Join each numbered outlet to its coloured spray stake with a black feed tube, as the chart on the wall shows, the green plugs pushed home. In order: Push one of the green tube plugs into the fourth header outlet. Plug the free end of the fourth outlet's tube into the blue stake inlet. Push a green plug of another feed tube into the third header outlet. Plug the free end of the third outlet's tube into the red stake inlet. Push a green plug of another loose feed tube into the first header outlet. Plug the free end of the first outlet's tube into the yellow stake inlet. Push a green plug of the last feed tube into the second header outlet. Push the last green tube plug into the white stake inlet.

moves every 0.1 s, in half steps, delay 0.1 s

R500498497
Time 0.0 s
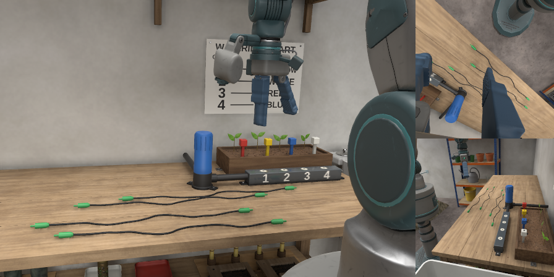C512 R532535453500600500422500437090e547426371

B502497496
B508489485
B516478471
B523467457
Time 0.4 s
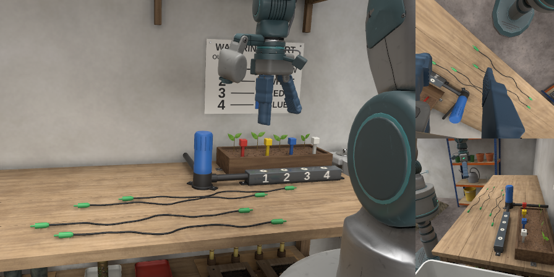C512 R536535457500600500420500440090e548426374

B529458446
B533452439
B535449435
B534448433
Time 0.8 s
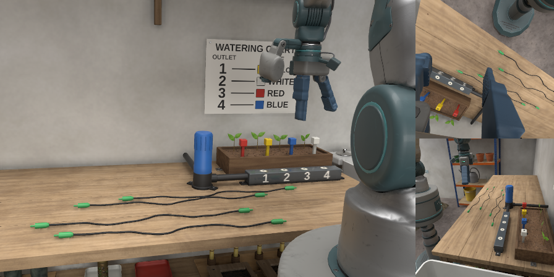C512 R566535481500600500412500453090e562426394

B533450436
B530456443
B525464454
B518474466
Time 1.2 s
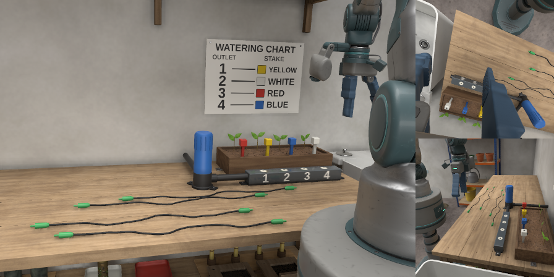C512 R605535501499600499404499471090e588426419

B510485481
hold
hold
hold
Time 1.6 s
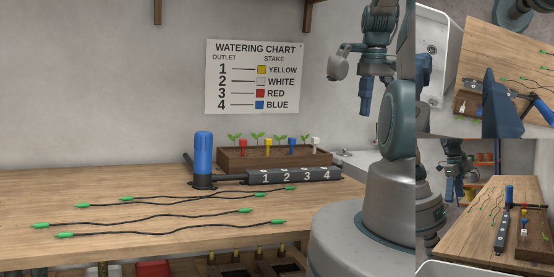C512 R612535503500600500403500475090e592426422

hold
hold
hold
hold
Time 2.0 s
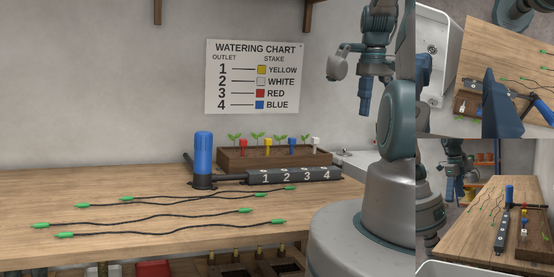C512 R612535503500600500403500475090e592426422

E499500
E485498
E458493
E423488
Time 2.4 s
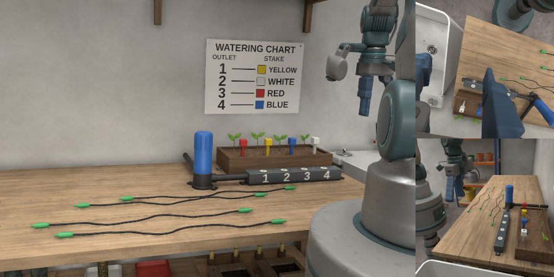C512 R612535503500600500403500475090e592426422

E392483
E372480
E367479
E377480
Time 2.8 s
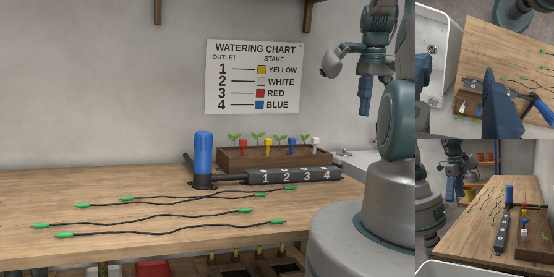C512 R612535503500600500403500475090e592426422

E403484
E439490
hold
hold
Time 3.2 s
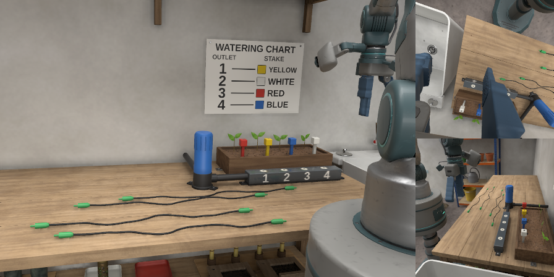C512 R612535503500600500403500475090e592426422

hold
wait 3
E501501
E513507
E536520
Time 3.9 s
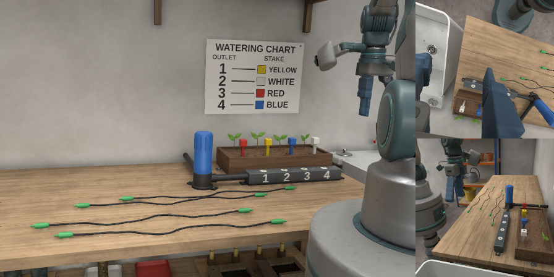C512 R612535503500600500403500475090e592426422

E568537
E600554
E627569
E646579
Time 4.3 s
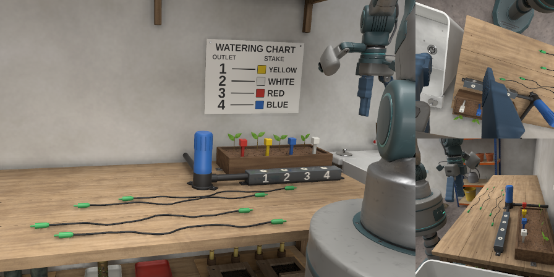C512 R612535503500600500403500475090e592426422

E654584
E653583
E641576
E619564
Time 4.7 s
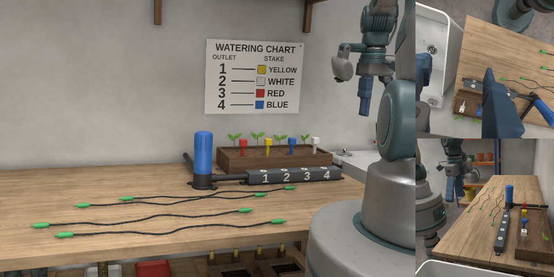C512 R612535503500600500403500475090e592426422

E589548
E554530
hold
hold
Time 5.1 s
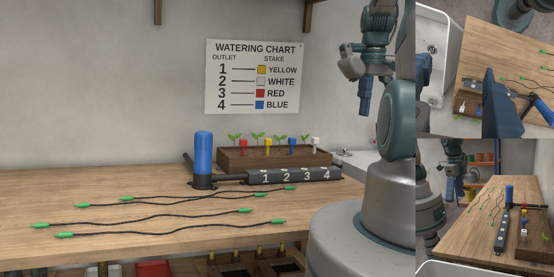C512 R612535503500600500403500475090e592426422

hold
hold
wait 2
R490504498496494499460
R478510496490488498460
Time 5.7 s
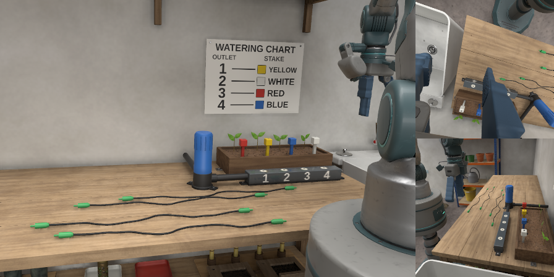C512 R612535503500600499403500474090e592426423

R466518495485480496460
R458522494483476493460
R454528492480472491476
R451528493478470489500
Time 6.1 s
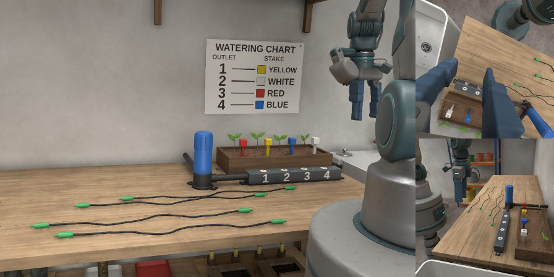C512 R605540503505599488408500460050e588430430

R452530495478470490500
R451528494481470490500
R452528494481470488500
R452526496481470485500
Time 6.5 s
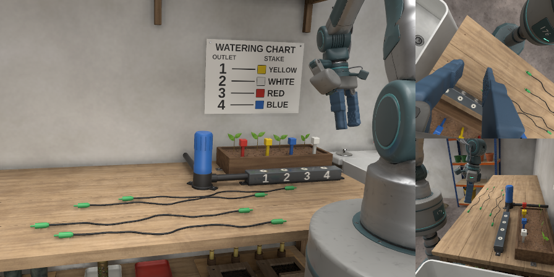C512 R596546502515596477418499442042e584433437

R452528496482470484500
R453528496482470484500
R453528496483470483500
R453528496485470484500
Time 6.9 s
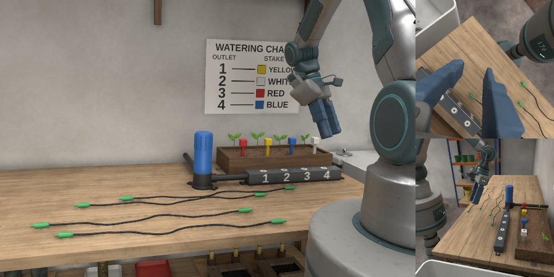C512 R585553502534589469435498424042e572441447

R453528496486470483500
R454526498486470480500
R454528498489470479500
R454528499490470478500
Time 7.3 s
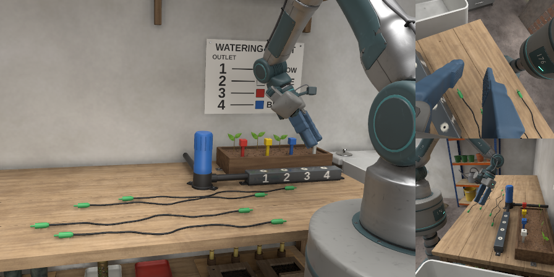C512 R576558502551580469451497413042e563447451

R455526499491470480500
R455528501492470480500
R456528500493470477500
R454528499494470477500
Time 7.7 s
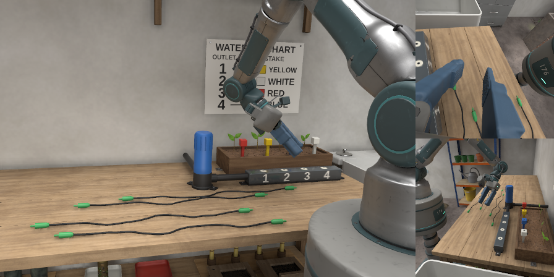C512 R565566502571567479474497403042e546457454

R455526500496470478500
R456528501497470478500
R458530501499470476500
R460534502500470476500
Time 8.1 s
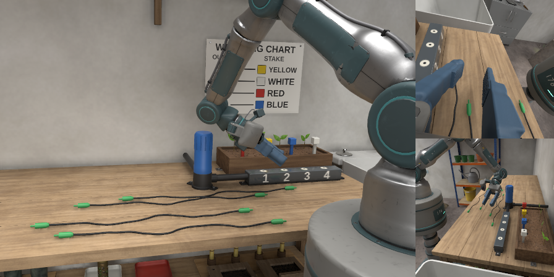C512 R555572503584553494495496400042e533468454

R462536501500470476500
R464536499501470478500
R469534498503472480500
R477528498502476484500
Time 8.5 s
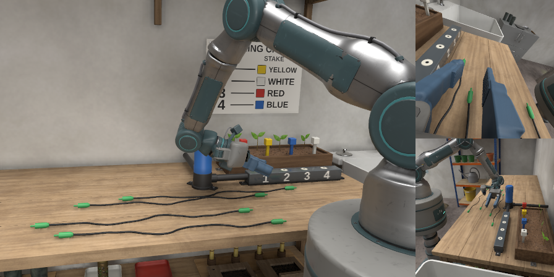C512 R547580503592538514517495401042e521479452

R483526498501484489500
R487524497501492496500
R495514497501498499500
hold
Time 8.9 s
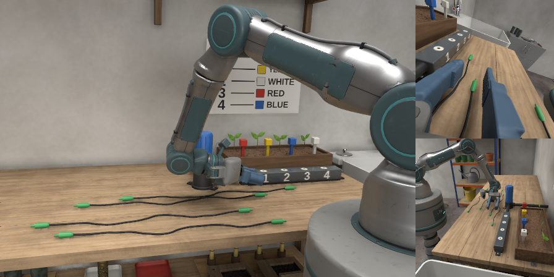C512 R543586503592531523526495404042e516485452

R502498499
hold
R503500500500500500481
R511514504500498500500
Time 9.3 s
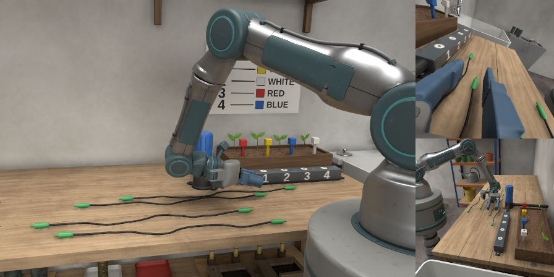C512 R543586503592531523526495404042e516486452

R516528508
R514532505498498501500
R506530501
R503524498
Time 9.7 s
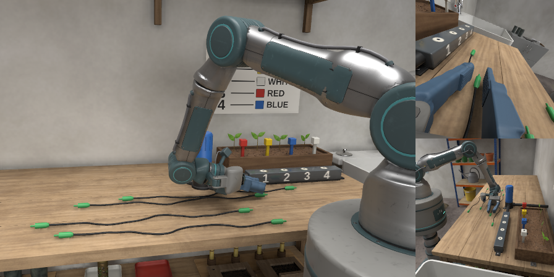C512 R545593504592531524527494404023e516490454

R502516499
R502506499501500502500
hold
hold
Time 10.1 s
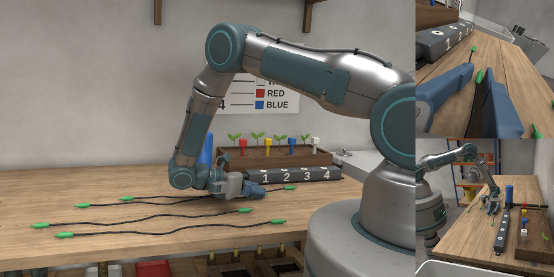C512 R545595504592531524527495404023e516492454

R501500499500500500477
hold
hold
hold
hold
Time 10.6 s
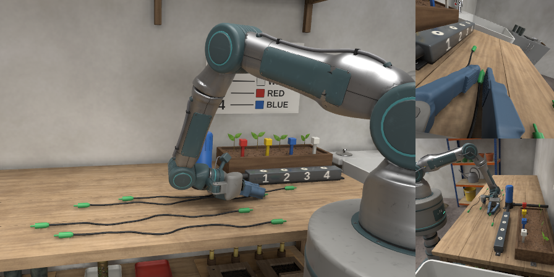C512 R544595504592531524527495404011e516493454

hold
hold
hold
R505480496498502504500
R509462495498504507500
